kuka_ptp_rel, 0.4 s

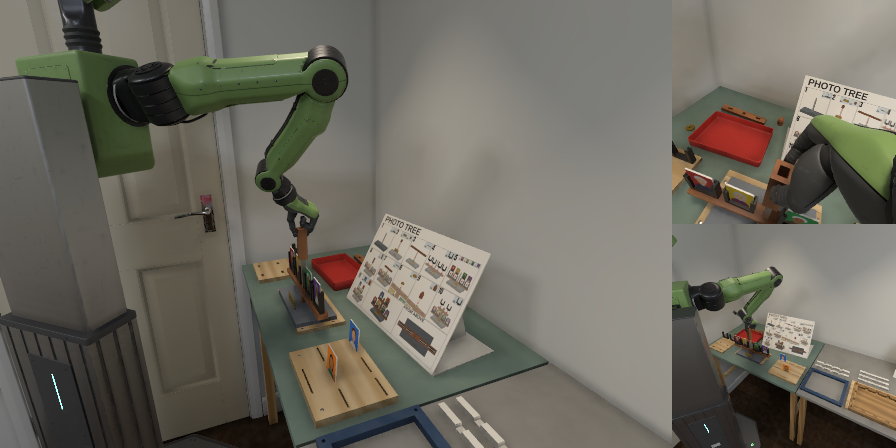R joints -61 109 137 -63 164, 350 -334 246, 21 27 -94, 62 -78 -8, 8, tips 16 31 124, 15 63 125, 7 45 63, -11 43 55. Torso joints 859. Base. Camera -554 -777 558, 90 33 -28, 34 -94 -3

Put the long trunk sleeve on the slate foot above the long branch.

PTP_REL {A1 -0.05, A2 -0.03, A3 -0.22, A4 0.22, A5 -0.01}
GRIP(0.0)
SET_torso({t1 -11.5})
